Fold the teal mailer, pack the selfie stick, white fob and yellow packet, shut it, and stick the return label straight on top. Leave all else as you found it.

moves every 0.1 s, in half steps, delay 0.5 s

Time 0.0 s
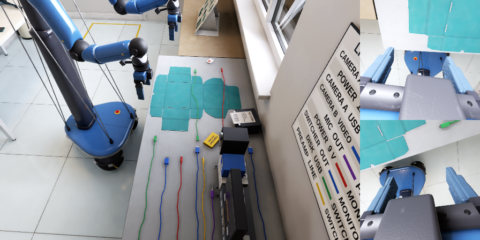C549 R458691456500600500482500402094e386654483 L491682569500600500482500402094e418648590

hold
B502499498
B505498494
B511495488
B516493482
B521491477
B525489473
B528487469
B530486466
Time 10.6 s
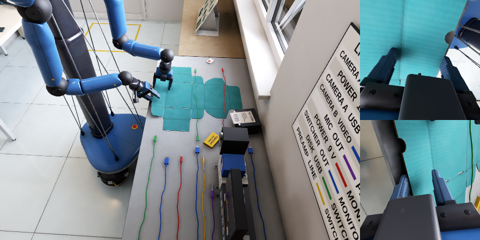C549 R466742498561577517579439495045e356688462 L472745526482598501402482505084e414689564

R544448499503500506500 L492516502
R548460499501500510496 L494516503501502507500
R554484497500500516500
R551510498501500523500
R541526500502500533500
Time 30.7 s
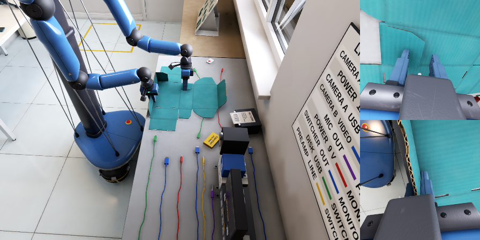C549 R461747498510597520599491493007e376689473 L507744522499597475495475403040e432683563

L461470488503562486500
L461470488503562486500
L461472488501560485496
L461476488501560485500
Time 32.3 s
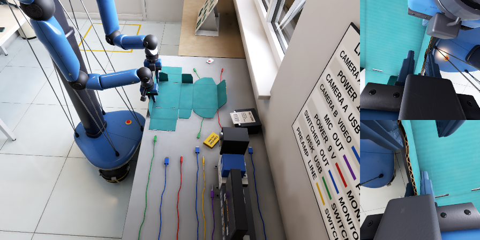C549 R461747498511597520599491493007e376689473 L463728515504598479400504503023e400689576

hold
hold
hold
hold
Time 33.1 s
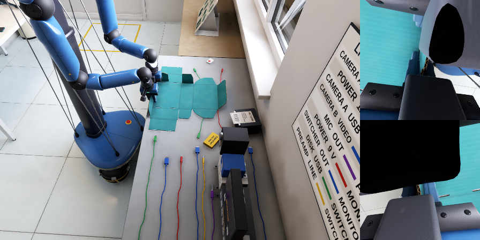C549 R461747498510597520599491494016e377689473 L463746515505598479400507507007e398689577

R500496491502500501520 L497512501
R500486479500500500540 L497514501
R502480467495500502540
R502480455489500503540
R505482446481502506540
R508484440477502505540
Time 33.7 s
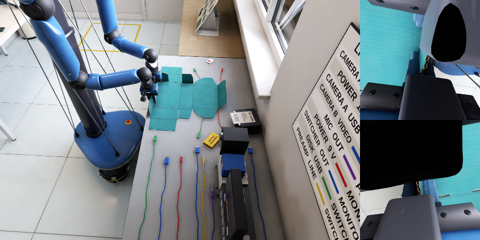C549 R461747498510597521599491494016e376689473 L463746515505598479400506507007e398689577

R515486444479502505540
R525488450484504505538
R543490451489510503500
R556492448496520503500
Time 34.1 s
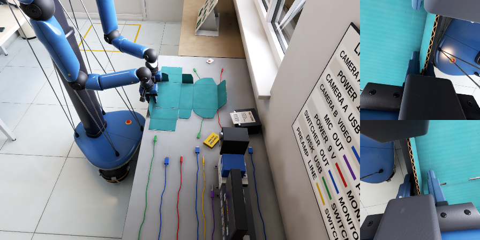C549 R461743491509598517599492494036e376689473 L463746515505598479400506507007e398689577

R547496455502536501500
R534498464503550499500
R530498475503558499500
R528498486503560499500 L497514501
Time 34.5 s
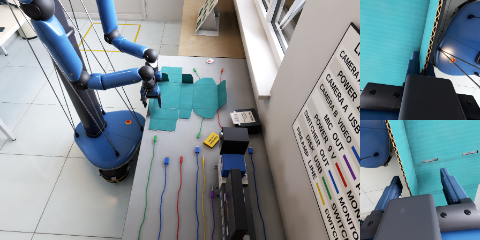C549 R464740479506600502600494493082e381688473 L463746515505598479400506507007e398689577

R523500499503562499500
R518500510503562499500
R506500522504562500500
R494500531504562500500
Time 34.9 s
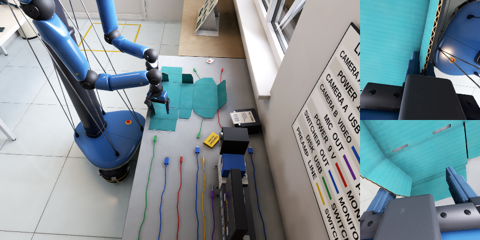C549 R474739469505600500592495462094e392686471 L463746515504598479400506507007e398689577

R483502536503562499500
R473504533502562501500
R463504530504562500500
R460504528504558500500
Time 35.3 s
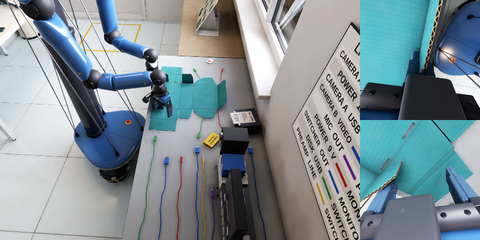C549 R478738469506600500565496424094e395685471 L463746515504598479400506507007e398689577

R458504527504546502500
R462504523502530501500
R478502515502514501500
R494500506
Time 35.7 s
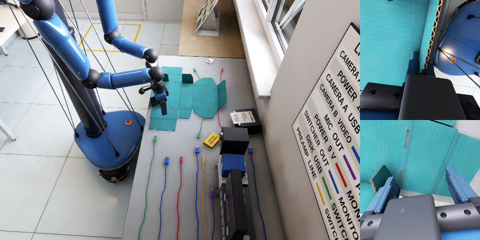C549 R474739476506600499529498404094e392686473 L463746515505598479400506507007e398689577

R517494502
R542482498
R575470493500498500500
R596466487503498499494 L500512500499498502500
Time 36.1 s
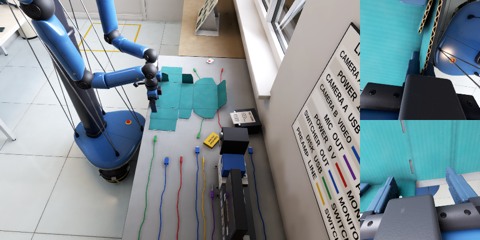C549 R466739481506600499494500400093e383688473 L463746515505598479401506508007e398689577

R605474475520498502500 L500492500497498496500
R602488464536500501487 L500470500494498490500
R591496459543500501500 L501456498493498487500
R579502459543498501500 L498458499495500488500
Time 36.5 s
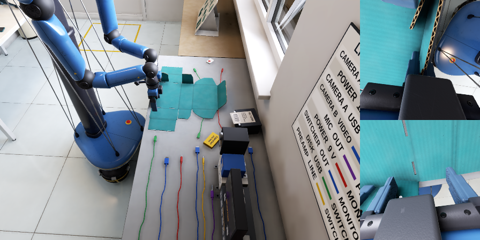C549 R469737482506600500493500400094e387687474 L463746515505598479401506508007e398689577

R561514467538498501500 L497470501496500491500
R538536480532500499500 L497486501
R523548492529500497500
R512538511519500499500
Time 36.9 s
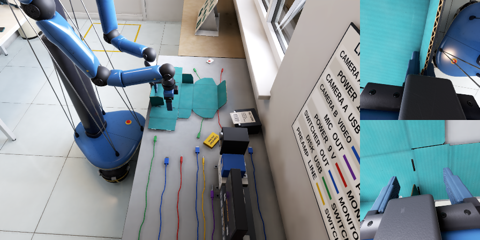C549 R491732477504599514493514401081e408680471 L463744515509597477401511507007e396689579

R506520531507502499500 L500502500
R501508528 L500518500502500508500
R499500515498500499492 L500536500504500514500
R499490515491498500500 L500542500505500516500
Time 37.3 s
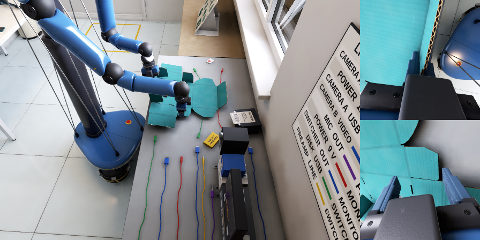C549 R504736470503591542494542410081e425668460 L462737515515595475402518507007e393688582

R502478526481500501489 L501542498506500515500
R502464547478500502500 L499530497501502510500
R502458563480500503500 L498516499
R504472575481500501500 L497514501
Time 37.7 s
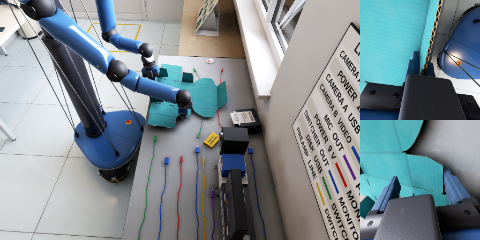C549 R506741474504587550494550413082e429664460 L463740515512596476401514507007e395689580

R507496579483500502504
R509524576487500502500
R508542568493500501500
R505548549
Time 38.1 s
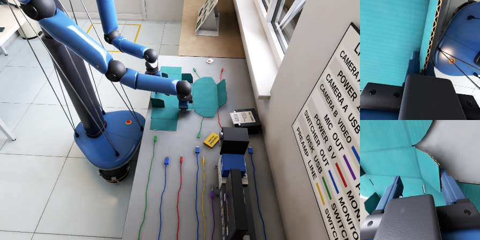C549 R506736480503592540494540408071e426668465 L463746515504598479400506506007e398689577

R502544526
R501528510
R501512503500500500500
hold
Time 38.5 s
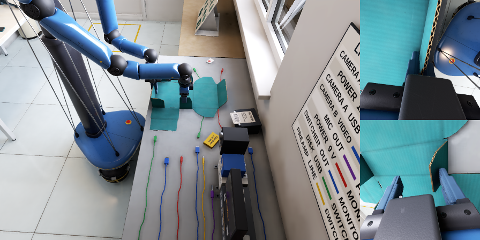C549 R507735496502596527494527404071e428667475 L463746515505598479400506506007e398689577

hold
R501494494501494498503
R501482482499486497509
R501462464496476495500
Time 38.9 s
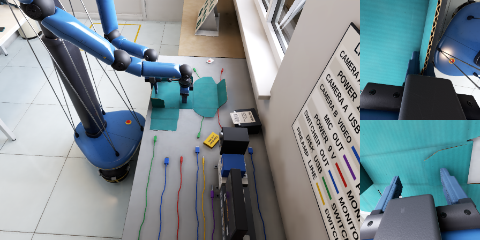C549 R508743503502597526493526404075e431663479 L463746515505598479400506506007e398689577

R500450454492464493509
R500458459490456490500
R501476469488450489500
R502488476485444490500
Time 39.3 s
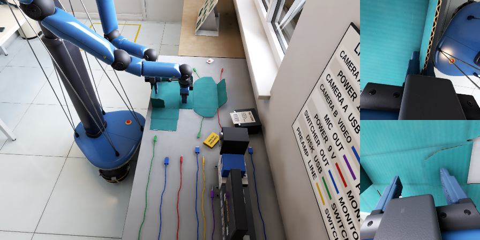C549 R508742502502597525497525403075e430665479 L463746515505598479400506506007e398689577

R502492480484442487503
R501494482484442487500
R503494481484442487500
R504494480486442488500
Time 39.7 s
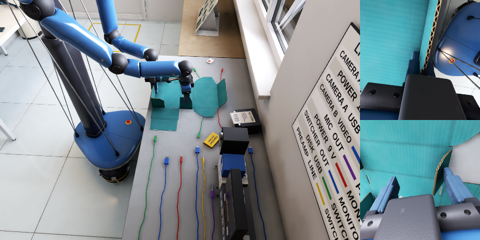C549 R507734495502598520521519404086e427667476 L463746515505598479400506506007e398689577

R503496481486442488503
R502498483484442487500
R504498484484442487500
R503502486484442487500
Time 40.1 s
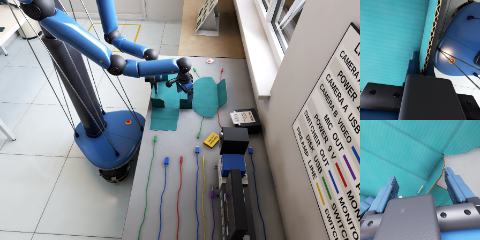C549 R507731490505599510561505421089e425669477 L463746515504598479400506506007e398689577

R505506487486446488500
R502530488490464492500
R500550488496484495500 L499514502501502503500
R483550493499494486500 L499514502500502504500
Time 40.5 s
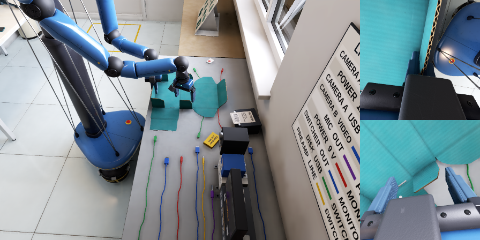C549 R508730486512599503589490456092e421672477 L463746515505598479400506506007e398689577

R469532499498498474496 L497514501501502507500
R460502503497500471500 L497514501500502509500
R450480504498502483493 L499514502501502507500
R443470503501502514500
